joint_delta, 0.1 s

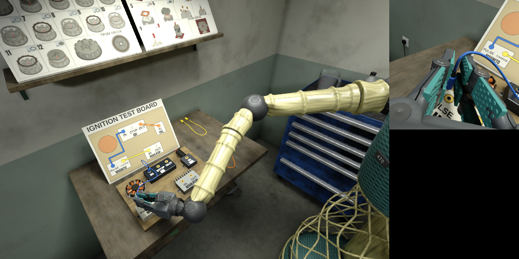R joints 83 5 69 69 7 74 111, 1025 104 110, 96 -21 -20, -22 -98 0, 11. Torso joints 734. Camera 735 532 803, 12 -79 -61, -99 -12 -3

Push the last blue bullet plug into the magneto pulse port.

R497505497503496499505489
